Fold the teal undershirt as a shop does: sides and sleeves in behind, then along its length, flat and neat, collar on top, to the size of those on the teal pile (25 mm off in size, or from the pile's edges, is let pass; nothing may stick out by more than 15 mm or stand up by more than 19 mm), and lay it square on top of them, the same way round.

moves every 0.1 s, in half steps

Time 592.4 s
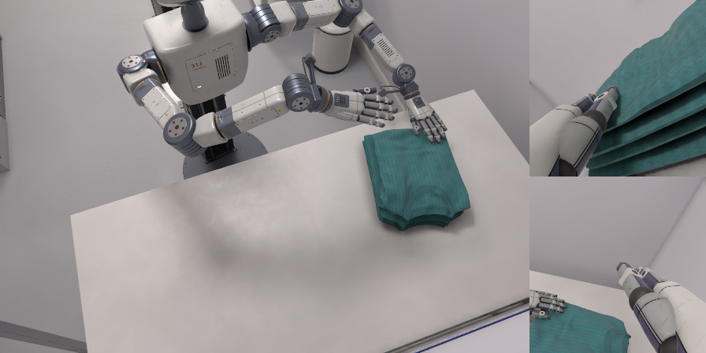C564 R550743415533592520594469487030t555604574i527644597m505654602r482645597l460623585e436738395 L626833456519588456466548581027t555396575i526360601m504350606r482355598l460377585e560775554

L500456500i500499498m500498498r501500500e504468507
L500462500i501497496m500497496r500501501e503472507
L500472500e503480503
L500484500i501498498e501488502
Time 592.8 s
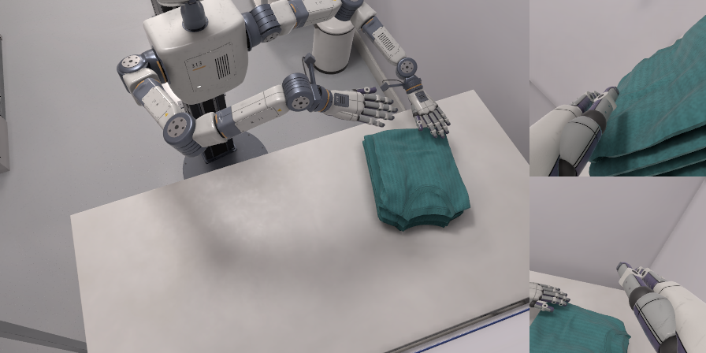C564 R550743415533592520594469487030t555604574i527644597m505654602r482645597l460623585e436738395 L626826456519588457466547581028t555396575i526358598m504348604r482355598l460377585e560769556

Lm500499499e500496502
hold
hold
L493498494
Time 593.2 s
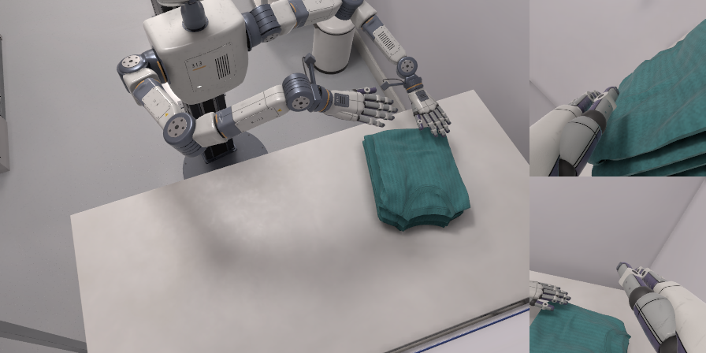C564 R550743415533592520594469487030t555604574i527644597m505654602r482645597l460623585e436738395 L626824456519588457466547581030t555396575i527357597m504347602r482355597l460377585e560768556

L485496486501502502500
L476492478e505486495
L472490473502502500500e505484495
L465490467502502500500e509476490
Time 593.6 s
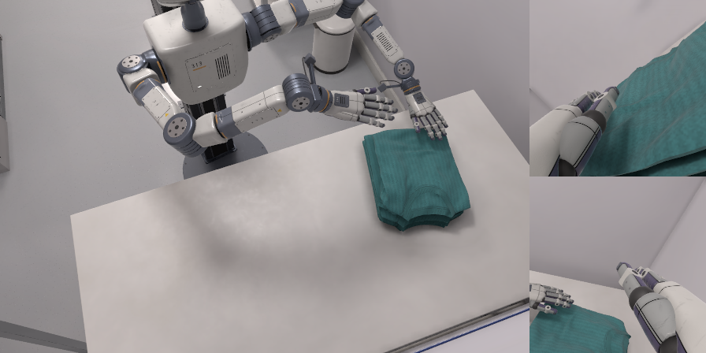C564 R550743415533592520594469487030t555604574i527644597m505654602r482645597l460623585e436738395 L622823451518589458467546582030t555396575i527357597m504347602r482355597l460377585e561765555

L460492462503502503500e512468482
L465494465e510474482
L472496471502502500500
L475496476502504500500
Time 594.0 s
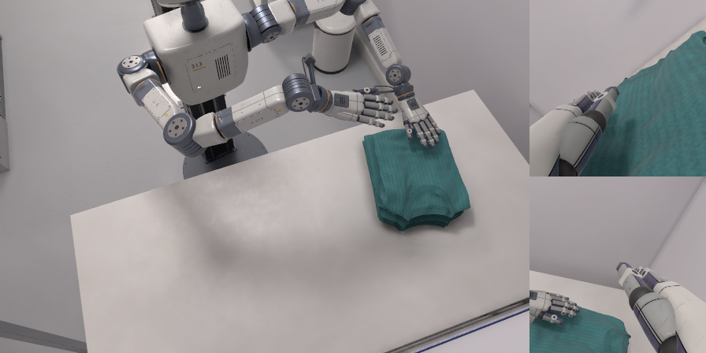C564 R550743415533592520594469487030t555604574i527644597m505654602r482645597l460623585e436738395 L615822445516590459467544583030t555396575i527357597m504347602r482355597l460377585e564760552

L475496474
L470502472501502502500
L469498468501502502500
L466500463
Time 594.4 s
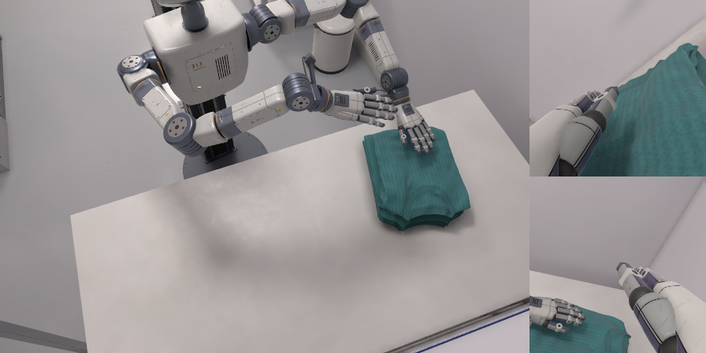C564 R550743415533592520594469487030t555604574i527644597m505654602r482645597l460623585e436738396 L608821438514591460468543585030t555396575i527357597m504347602r482355597l460377585e564763550

L461502458502502500500
L463504456
L463508456
L463510456498502500500
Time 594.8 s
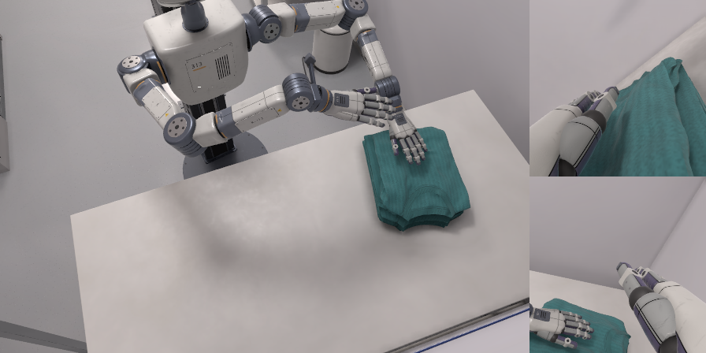C564 R550743415533592520594469487030t555604574i527644597m505654602r482645597l460623585e436738395 L600822429514591461469542585030t555396575i527357597m504347602r482355597l460377585e564774546

L463514458
L467514459
L471514464
L477510474
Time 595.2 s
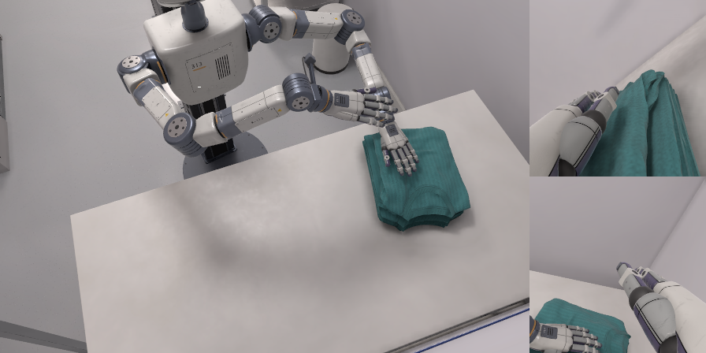C564 R550743415533592520594469487030t555604574i527644597m505654602r482645597l460623585e436738395 L593825420514591460470542585030t555396575i527357597m504347602r482355597l460377585e562786541

L486510482
L492514490
L497520497
L498524501
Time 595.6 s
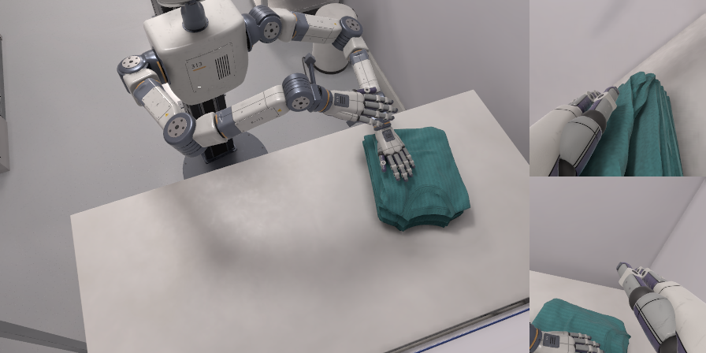C564 R550743415533592520594469487030t555604574i527644597m505654602r482645597l460623585e436738395 L591827418514591460470542585030t555396575i527357597m504347602r482355597l460377585e561790538

L498524501
L498520500
L498514500
L498514500
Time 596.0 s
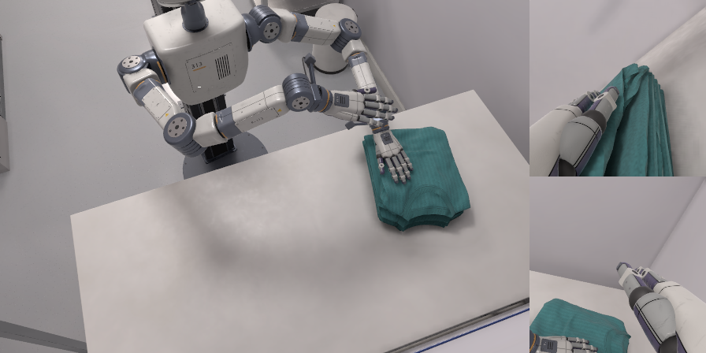C564 R550743415533592520594469487030t555604574i527644597m505654602r482645597l460623585e436738395 L590832418514591460470542585030t555396575i527357597m504347602r482355597l460377585e560792538

L498514500
L496514501
L496512501
L494510499
